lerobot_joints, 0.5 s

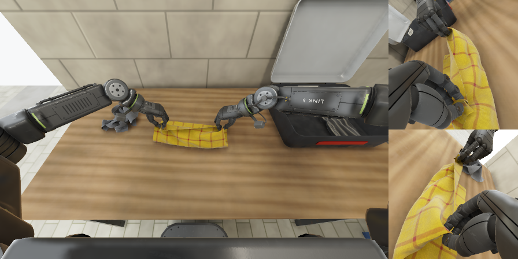R joints 101 50 -119 106 -62 32 141, 487 -113 101, 2 7 -100, 25 96 8, 0, tips 13 35 103, 19 49 105, 5 47 105, -9 36 47, -18 35 43. L joints 75 52 -83 98 111 -56 -44, 496 136 103, -6 -10 -99, -17 98 -8, 0, tips 14 -37 102, 20 -48 104, 4 -46 103, -9 -36 47, -18 -35 43. Torso joints 706. Base. Head 0 52. Camera 129 0 549, 61 0 -79, 0 -100 0
{"right_j1.pos": 101.5, "right_j2.pos": 49.6, "right_j3.pos": -118.8, "right_j4.pos": 106.4, "right_j5.pos": -62.3, "right_j6.pos": 31.8, "right_j7.pos": 141.5, "right_grip.pos": 0, "right_thumb_x.pos": 13.0, "right_thumb_y.pos": 35.2, "right_thumb_z.pos": 103.5, "right_index_x.pos": 19.5, "right_index_y.pos": 48.7, "right_index_z.pos": 105.3, "right_middle_x.pos": 5.1, "right_middle_y.pos": 47.3, "right_middle_z.pos": 105.0, "right_ring_x.pos": -8.6, "right_ring_y.pos": 36.2, "right_ring_z.pos": 46.8, "right_little_x.pos": -18.4, "right_little_y.pos": 35.1, "right_little_z.pos": 42.9, "left_j1.pos": 74.8, "left_j2.pos": 52.4, "left_j3.pos": -82.8, "left_j4.pos": 97.8, "left_j5.pos": 111.2, "left_j6.pos": -55.9, "left_j7.pos": -44.2, "left_grip.pos": 0, "left_thumb_x.pos": 13.9, "left_thumb_y.pos": -37.1, "left_thumb_z.pos": 101.6, "left_index_x.pos": 19.7, "left_index_y.pos": -47.8, "left_index_z.pos": 104.2, "left_middle_x.pos": 4.2, "left_middle_y.pos": -46.0, "left_middle_z.pos": 103.0, "left_ring_x.pos": -8.8, "left_ring_y.pos": -36.3, "left_ring_z.pos": 47.3, "left_little_x.pos": -18.4, "left_little_y.pos": -35.0, "left_little_z.pos": 43.2, "t1.pos": 705.8, "forward.pos": 0.0, "left.pos": 0.0, "turn_left.pos": 0.0, "pan.pos": 0.0, "tilt.pos": 52.0}

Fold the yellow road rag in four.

{"right_j1.pos": 93.3, "right_j2.pos": 43.3, "right_j3.pos": -114.5, "right_j4.pos": 92.0, "right_j5.pos": -57.4, "right_j6.pos": 33.4, "right_j7.pos": 132.9, "right_grip.pos": 0, "right_thumb_x.pos": 14.3, "right_thumb_y.pos": 47.6, "right_thumb_z.pos": 98.8, "right_index_x.pos": 18.0, "right_index_y.pos": 40.6, "right_index_z.pos": 102.2, "right_middle_x.pos": 4.2, "right_middle_y.pos": 39.5, "right_middle_z.pos": 101.2, "right_ring_x.pos": -8.7, "right_ring_y.pos": 36.4, "right_ring_z.pos": 46.4, "right_little_x.pos": -17.9, "right_little_y.pos": 34.3, "right_little_z.pos": 43.6, "left_j1.pos": 73.2, "left_j2.pos": 39.4, "left_j3.pos": -82.5, "left_j4.pos": 72.1, "left_j5.pos": 119.8, "left_j6.pos": -66.9, "left_j7.pos": -58.9, "left_grip.pos": 0, "left_thumb_x.pos": 14.9, "left_thumb_y.pos": -48.8, "left_thumb_z.pos": 96.4, "left_index_x.pos": 18.2, "left_index_y.pos": -40.0, "left_index_z.pos": 101.1, "left_middle_x.pos": 4.2, "left_middle_y.pos": -40.8, "left_middle_z.pos": 100.3, "left_ring_x.pos": -9.1, "left_ring_y.pos": -35.6, "left_ring_z.pos": 46.8, "left_little_x.pos": -18.1, "left_little_y.pos": -35.0, "left_little_z.pos": 43.2, "t1.pos": 705.3, "forward.pos": 0.0, "left.pos": -0.2, "turn_left.pos": 0.0, "pan.pos": 0.0, "tilt.pos": 51.9}
